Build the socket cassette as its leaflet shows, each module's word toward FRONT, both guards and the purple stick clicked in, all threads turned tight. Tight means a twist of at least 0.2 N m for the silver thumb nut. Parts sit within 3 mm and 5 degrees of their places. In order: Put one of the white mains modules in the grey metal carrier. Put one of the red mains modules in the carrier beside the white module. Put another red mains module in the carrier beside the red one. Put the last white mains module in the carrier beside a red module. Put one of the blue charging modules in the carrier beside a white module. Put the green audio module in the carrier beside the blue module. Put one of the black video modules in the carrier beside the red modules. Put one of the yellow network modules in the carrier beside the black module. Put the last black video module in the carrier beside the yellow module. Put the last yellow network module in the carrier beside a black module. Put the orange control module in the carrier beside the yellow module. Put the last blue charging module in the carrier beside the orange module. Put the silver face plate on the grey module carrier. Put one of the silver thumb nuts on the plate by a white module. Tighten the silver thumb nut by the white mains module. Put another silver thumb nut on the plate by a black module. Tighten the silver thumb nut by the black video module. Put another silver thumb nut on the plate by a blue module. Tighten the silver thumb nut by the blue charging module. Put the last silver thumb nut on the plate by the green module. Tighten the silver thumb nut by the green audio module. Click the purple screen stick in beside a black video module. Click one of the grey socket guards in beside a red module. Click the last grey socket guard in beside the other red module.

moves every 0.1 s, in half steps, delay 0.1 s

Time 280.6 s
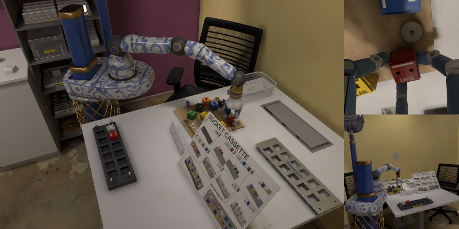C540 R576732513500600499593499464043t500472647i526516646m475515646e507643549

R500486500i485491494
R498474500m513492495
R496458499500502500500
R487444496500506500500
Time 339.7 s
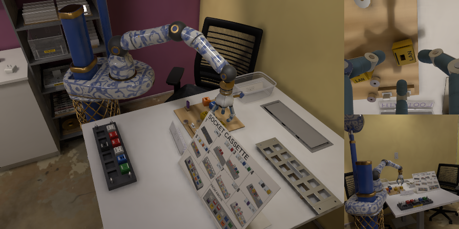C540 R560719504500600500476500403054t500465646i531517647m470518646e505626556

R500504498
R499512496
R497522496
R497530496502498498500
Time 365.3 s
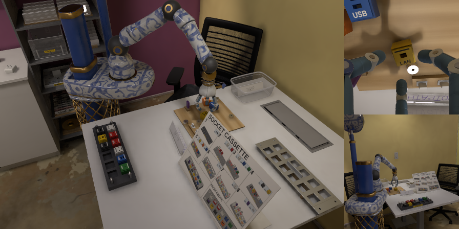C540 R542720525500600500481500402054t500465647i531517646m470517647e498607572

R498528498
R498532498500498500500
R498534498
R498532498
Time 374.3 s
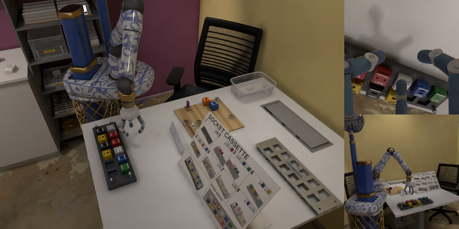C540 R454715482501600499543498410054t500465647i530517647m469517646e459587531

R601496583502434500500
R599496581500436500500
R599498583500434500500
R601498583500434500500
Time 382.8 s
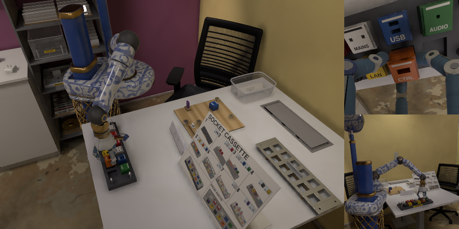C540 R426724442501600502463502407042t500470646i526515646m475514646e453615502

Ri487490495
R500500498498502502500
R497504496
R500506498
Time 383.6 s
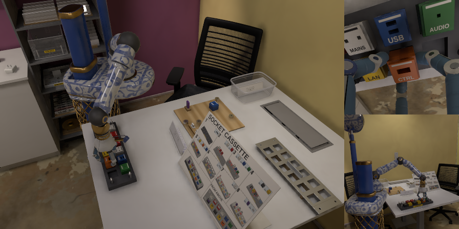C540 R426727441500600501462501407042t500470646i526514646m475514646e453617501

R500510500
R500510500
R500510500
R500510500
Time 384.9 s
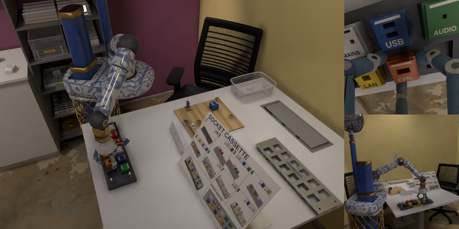C540 R426731441500600501462501407048t500467647i528515646m473516646e453619500

Ri502501500m498501500
R500500500i502501500
Rm498501500
Ri501501500
R500496500
R500488500m499501501
R505474503i500501500
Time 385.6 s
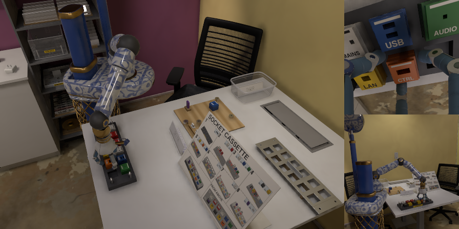C540 R426730441500600501462501407053t500465647i531517647m470517646e453618500

R510456508
R522448520500498500500
R541448535
R563456551e545452553
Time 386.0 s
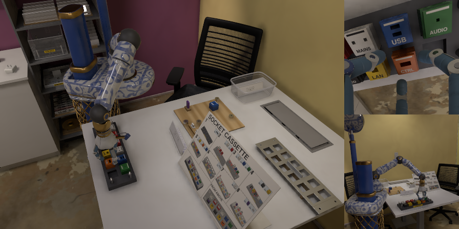C540 R429721444500600500463500407054t500465647i530518647m470518647e456610507

R582468568502498500500e553454563
R596482577
R601492583
R604496586500498500500
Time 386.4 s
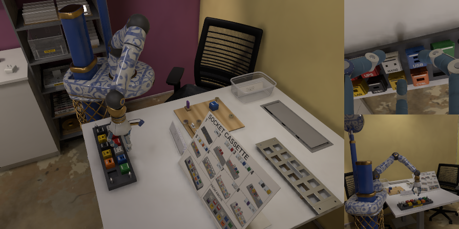C540 R447715458500600500464500407054t500465647i530518647m470518647e467600521

R604498586
R603498584502498500500
R603498584
R604496586502498500500
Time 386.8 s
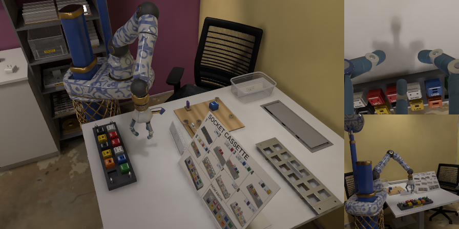C540 R469715477500600500465500406054t500465647i530518647m470518647e476594537

R602496585
R603498584502498500500e535496575
R603498584502496500500e535502575
R604498586
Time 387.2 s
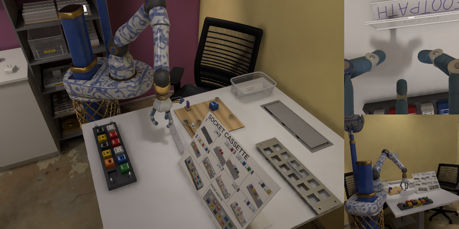C540 R491714495500600500467500406054t500465647i530518647m470518647e483593553

R602498585
R602498585500498498500
R603498584
R603498584500498500500
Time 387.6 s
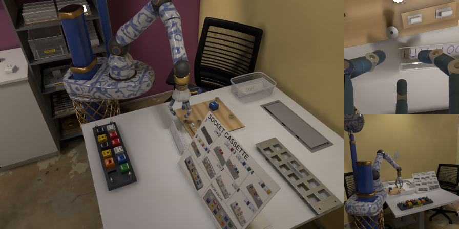C540 R514714513500600500468500405054t500465647i530518647m470518647e488595568

R602498585500498500500
R601498583
R603498584502498498500
R596502579
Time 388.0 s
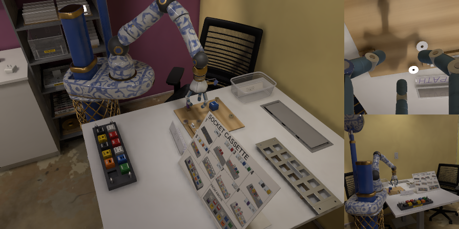C540 R536713531499600500469500405054t500465647i530518647m470518647e493601580

R589506575500498498500
R575514561
R555520544500498498500
R531522525
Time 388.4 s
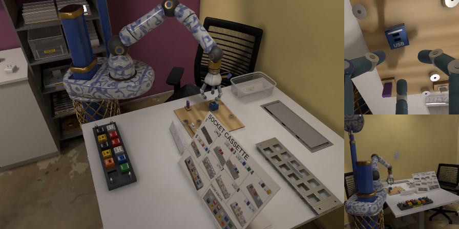C540 R553715545499600500470499405054t500465647i530518647m470518647e498610586

R514520512
R505514503
hold
R500502498
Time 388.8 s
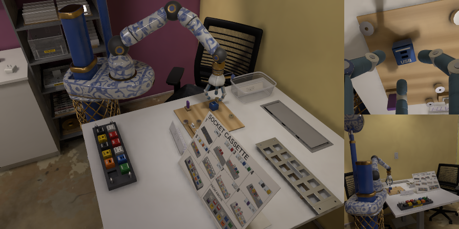C540 R557719548500600500471500404054t500465647i530518647m470518647e499612586

hold
hold
R498504500
R498512498
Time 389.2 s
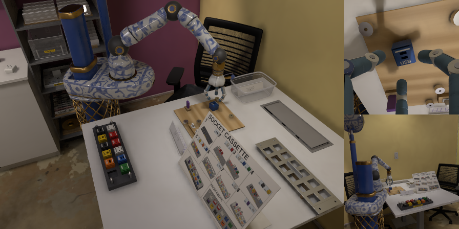C540 R556720548500600500471500404054t500465647i530518647m470518647e499612586

R499522496500498500500
R499530496e510520500
R500532498e512522500
R498534498e512520498
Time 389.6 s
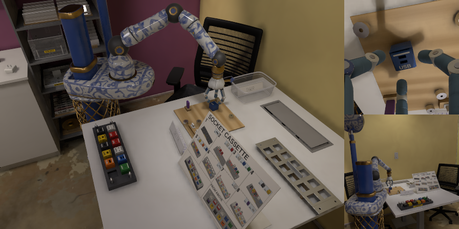C540 R556725547500600500472500404054t500465647i530518647m470518647e501616586

R498530498e509518496
R500522500
R500514500
R500508500
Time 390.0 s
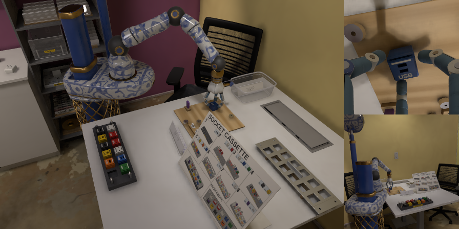C540 R556731547500600500472500404054t500465647i530518647m470518647e503619585

R500504500
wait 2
Rt500503500i498498500m503498500
Rt500506500i496497500m505497500
hold
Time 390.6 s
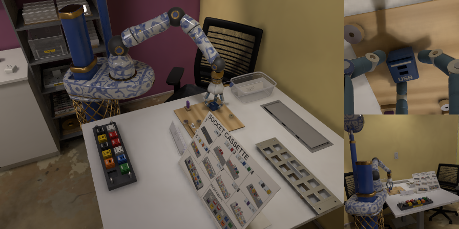C540 R556731547500600500472500404049t500468647i529516647m472517647e503619585

R500500500t500506500i496498500m505497500
Rt500501500i499500500m501499500
Rt500506498i494497498m507496497
Rt500510496i488493495m513492494
Rt500513495i484490494m517490493
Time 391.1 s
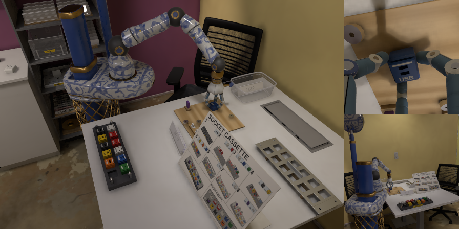C540 R556731547500600500472500404043t500471647i527516646m475515647e503619585

R500498500i485491494m515490494
R500490500
R498480500m514491494
R498464498i486490494
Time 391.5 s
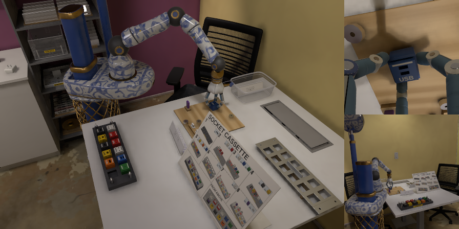C540 R556729547500600500472500404042t500471647i526516646m475515646e502618585

R495450495
R483438483500500502500
R468432469
R448440449
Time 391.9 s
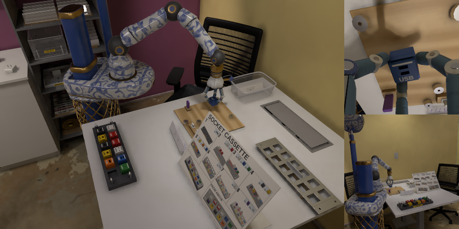C540 R552717544500600500472500404042t500471647i526515646m475515646e498609585

R428452430500502500500
R413464417
R405476408500502502500e474460458
R403484404500502502500e477470453
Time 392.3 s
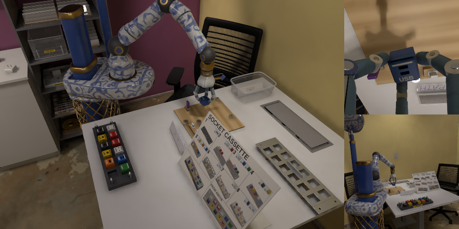C540 R535709527501600500470500404042t500471647i526515646m475515646e491598577

R401488405498504502500
R398490403
R401492405
R403496404500502500500
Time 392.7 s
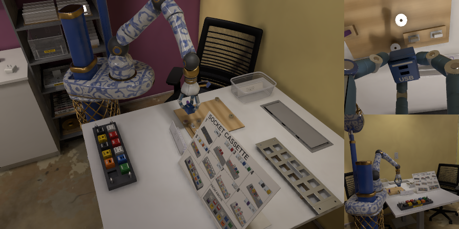C540 R514707507500600500469500405042t500471647i526515646m475515646e486593565

R401498405
R401500405498504502500t500513495i486489494
R401500405
R403500406500502500500
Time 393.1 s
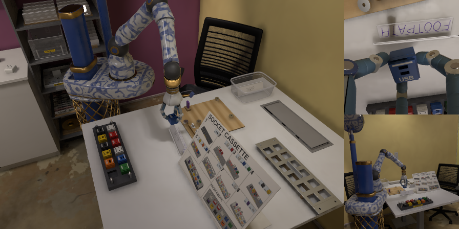C540 R493707487500600500467500406042t500471647i526515646m476515646e481593549

R401500405500502500500e478514427
R401502407498502500500e478520427
R401502405498502500500e471524424
R401502407498502500500
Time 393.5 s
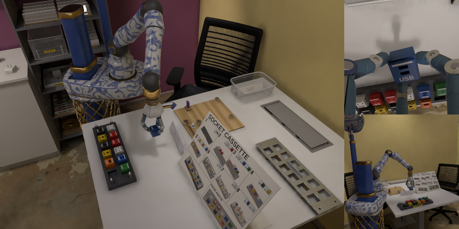C540 R471707466501600500466500406042t500471646i526515646m476515646e475596533

R401502405498504500500
R401502405
R401504405498502500500m513490494
R403510408498502500500
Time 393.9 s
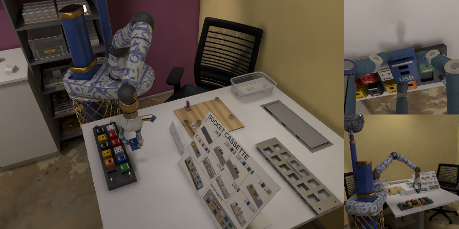C540 R450708446501600500464500407042t500471646i526515646m476515646e465604516

R410518413498502500500
R428532430
R443548446498502500500
R467554466
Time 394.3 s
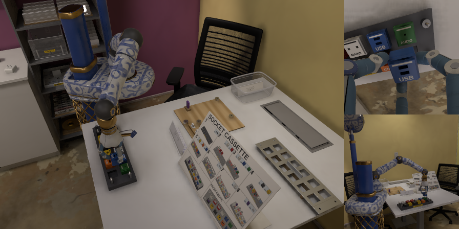C540 R434715431501600500463500407042t500471646i526515646m476514646e454617502

R484554483
R495540495
R500526498
R502512500
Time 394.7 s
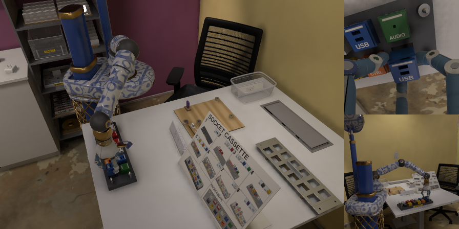C540 R431724429501600500462500407042t500471646i526515646m476514646e452623498

R502502500498500498500
hold
hold
R500502500
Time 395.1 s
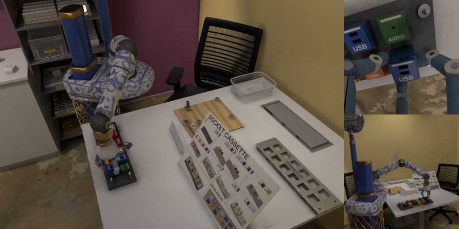C540 R431724429501600499462499407042t500471646i526515646m476514646e452623498

R500504500
R498508500502498498500
R498510500i486489494m512491495
R498512498
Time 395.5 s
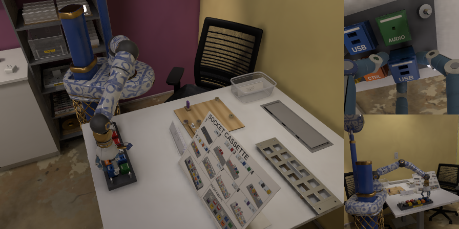C540 R431726429502600499463500407042t500471646i526515646m475514646e451624498

R500510500
R500510500
R500510500
R500512500
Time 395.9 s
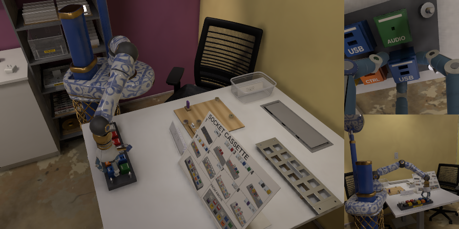C540 R431728429502600499463500407042t500471646i526515646m475514646e451626497

R500512500e506510499
R500510500
R500508500
hold
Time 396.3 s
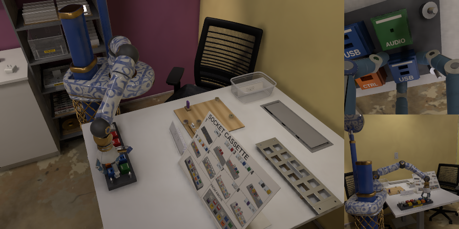C540 R431731428502600499463500407042t500471646i526515646m475514646e452627496

R500502502
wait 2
Rt500507498i492493497m507495498
Rt500501500i499499500m501499500
Rt500499500i501500500m499500500
Rt500499500i501501500m499501500
Rt500498500i502501500m498501500
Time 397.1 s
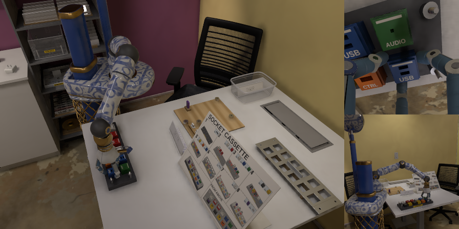C540 R431731429502600499463500407046t500469647i528516646m474516646e452627496

Rt500497500i502501500m498501500
Rt500496500i503501500m497501500
Ri502501500
Ri501501500m498501500
hold
R500496500
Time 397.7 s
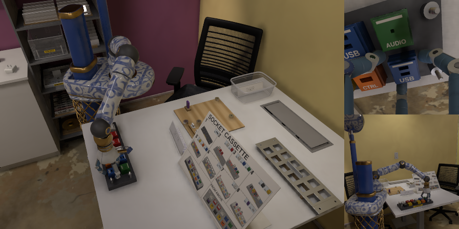C540 R431731429502600499463500407053t500465647i531517647m471517647e452627496

R500488500
R500472502500498500500m499500500
R503452504500496500500
R508430511500494500500
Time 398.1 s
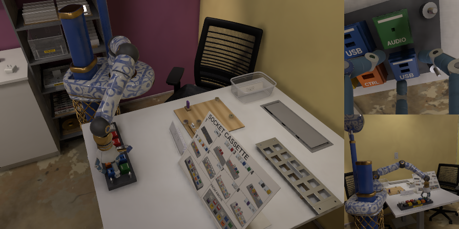C540 R431727429502600499464500407054t500465647i531517647m470517647e452623498

R517412523500490502500
R525396534500486502500
R533386547500482502500
R539384554502478502500
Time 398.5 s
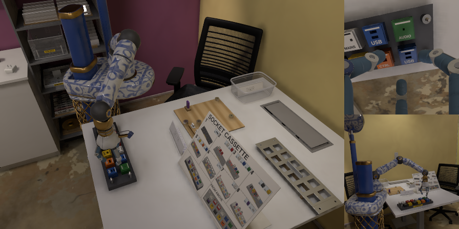C540 R435707434502600498472499404054t500465647i531517647m470517647e456607508

R544386559502478502500e520424574
R544386559502478502500e516430576
R544384561502478502500
R541388557502480502500
